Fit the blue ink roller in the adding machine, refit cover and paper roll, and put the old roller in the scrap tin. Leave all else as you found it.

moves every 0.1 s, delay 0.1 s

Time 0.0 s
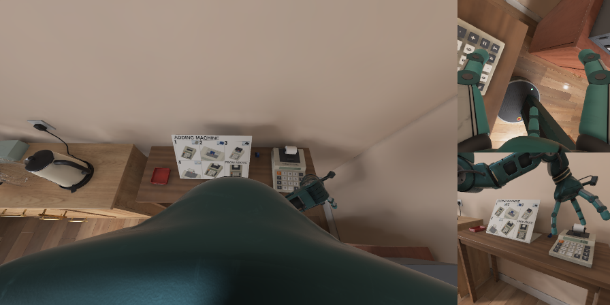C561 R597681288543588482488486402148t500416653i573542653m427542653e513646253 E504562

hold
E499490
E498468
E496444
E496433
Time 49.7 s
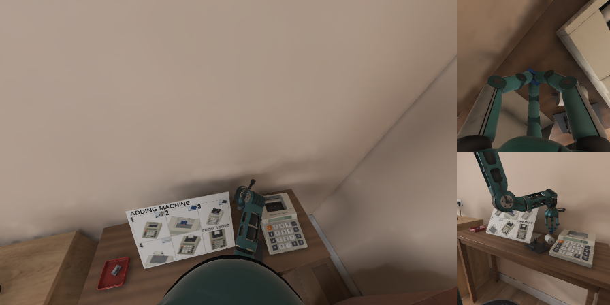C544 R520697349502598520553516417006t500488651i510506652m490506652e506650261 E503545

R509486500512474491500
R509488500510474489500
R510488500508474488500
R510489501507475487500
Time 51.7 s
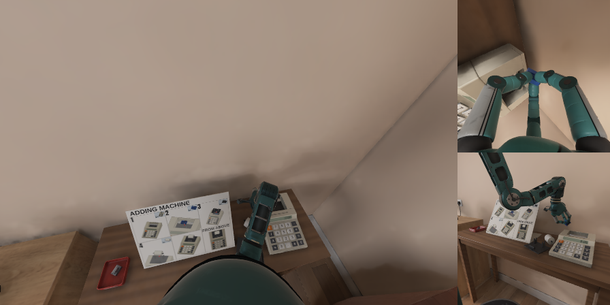C544 R541682353521573564539433563006t500488651i510506652m490506652e511647269 E503545

R509500501492480481500
R509500500490479481500
R508501500489479482500
R509501501489479483500
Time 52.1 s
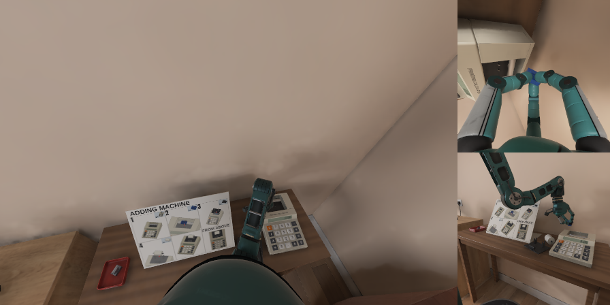C544 R545682353523575562498437578006t500488651i510506652m490506652e510647271 E503545

R509501500487479484500
R508502500486478485500
R508502500485478487500
R509501500484478489500
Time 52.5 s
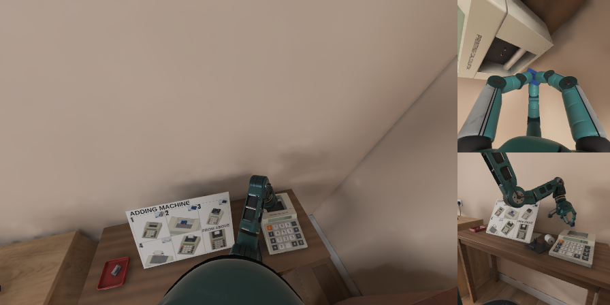C544 R549683353522582554459458581006t500488651i510506652m490506652e510645275 E503545

R509502500483477491500
R508502499483477493500
R508503499483477494500
R509503499484476495500
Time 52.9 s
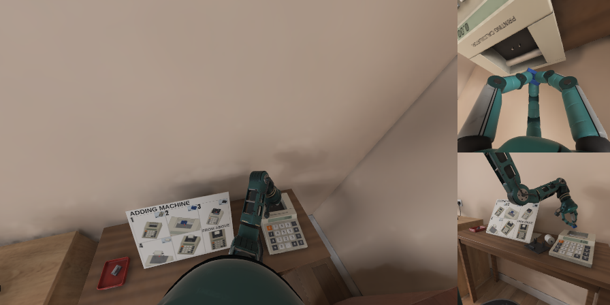C544 R553684352516591538429484568006t500488651i510506652m490506652e511643280 E503545

R509503499484475497500
R510503499485475498500
R510504499486475499500
R510505498486474500500
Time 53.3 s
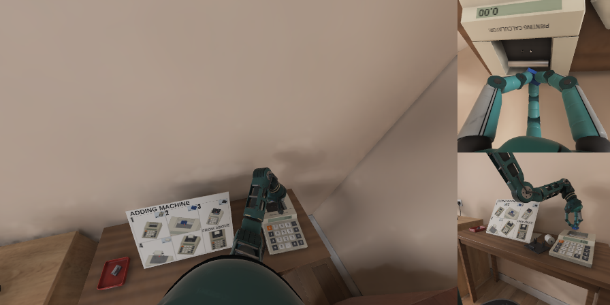C544 R557685351509597521408500539006t500488651i510506652m490506652e514640284 E503545

R511505498487473501500
R512505498490474502500
R511506497492477502500
R509504497494482501500
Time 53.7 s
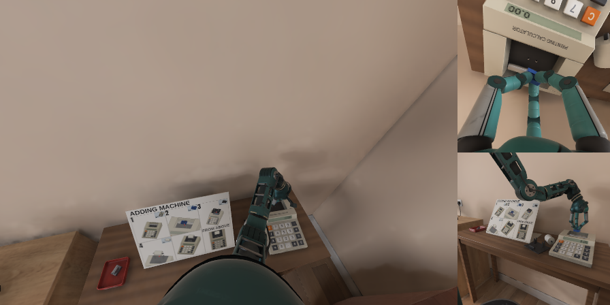C544 R561688350502600505400502500006t500488651i510506652m490506652e517638287 E503545

R506503498496488501500
R503502499499494501500
hold
hold
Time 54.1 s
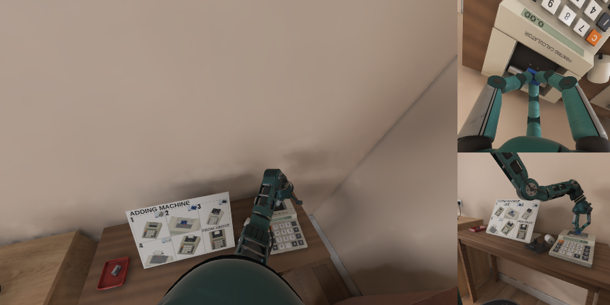C544 R564689349500600500401500485006t500488651i510506652m490506652e519637287 E503545

hold
R500506500
R500513500500500501500
R500517500
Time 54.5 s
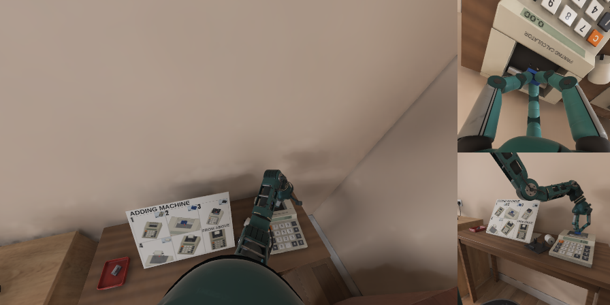C544 R563691349500600500401500485006t500488651i510506652m490506652e519638286 E503545

R500516500501500501500
R500513500
R500509499
R500506500
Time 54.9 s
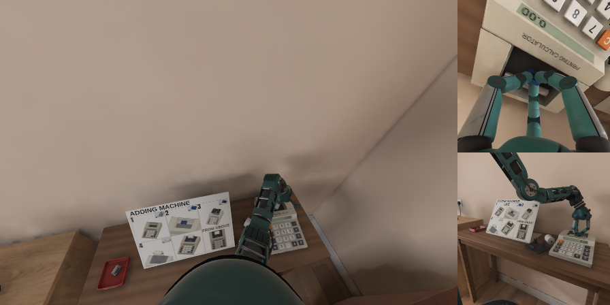C544 R563697349498600501401498485006t500488651i510506652m490506652e520638286 E503545

R500506500
hold
hold
hold
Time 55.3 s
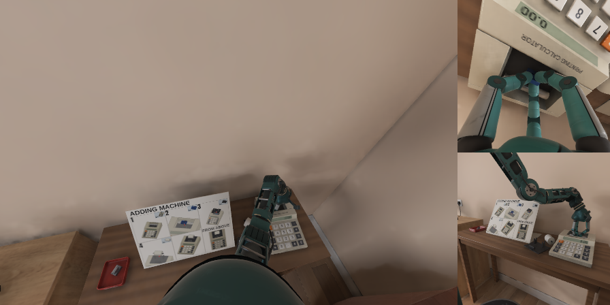C544 R564699349498600501401499485006t500488651i510506652m490506652e520638286 E503545

R500503500
R500506500
R500507500
R500509499
R500511499t500507496i487494493m513493492
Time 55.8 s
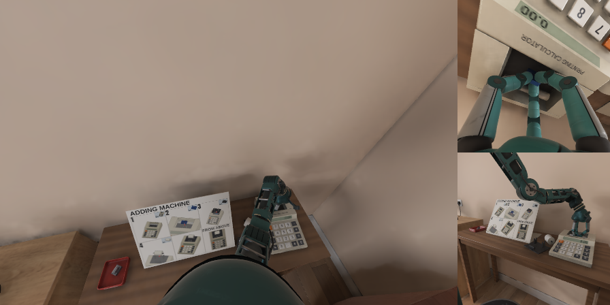C544 R564700350499600501401499485006t500489651i510506652m490506651e520637287 E503545

R500513499i487494493
R500513499499500501500t500508496m512493493
hold
hold
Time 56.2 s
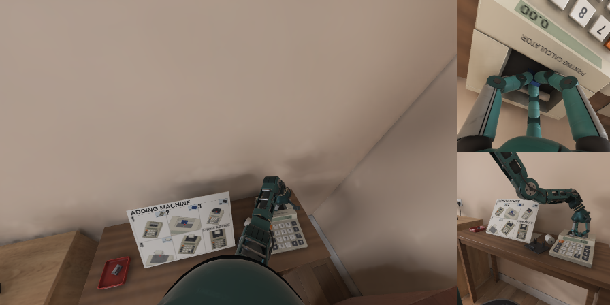C544 R564701351499600502401499485005t500489650i509505651m490506651e521637288 E503545

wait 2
R500511499
R500507499
R500503499
R500498499
R500495499
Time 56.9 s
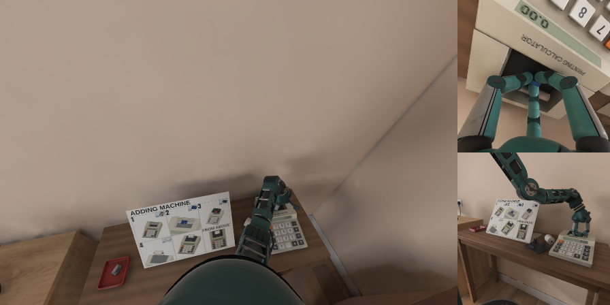C544 R564701350498600501401498485006t500489650i510506651m490506651e520637287 E503545

R500495499
hold
hold
R500498500
R500499501t500506497i490495494m510494494
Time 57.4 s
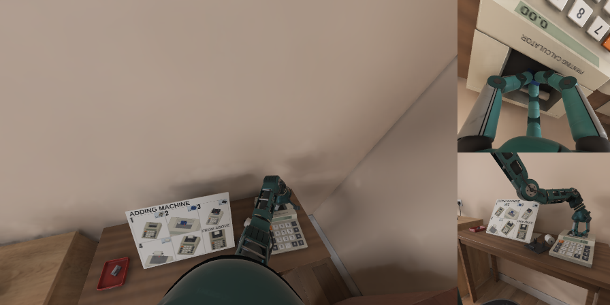C544 R563700349498600501401498485006t500489651i509505652m490506652e520638285 E503545

Rt500502499i497498498m503498498
Rt500499500i501500500m499500500
Rt500499500m499501500
Rt500498500i501501500m498501500
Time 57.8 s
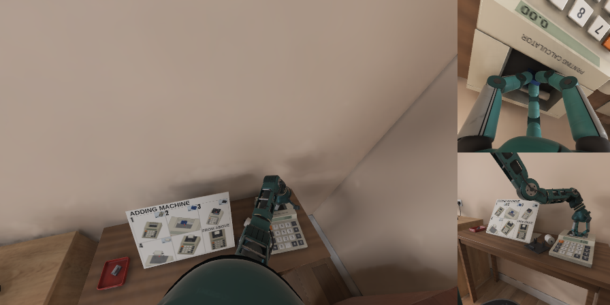C544 R564700349498600501401498485008t500488651i511506652m489506652e520637286 E503545

Rt500497500i501501500m498501500
Ri502501499m497502500
Rm498501500
hold
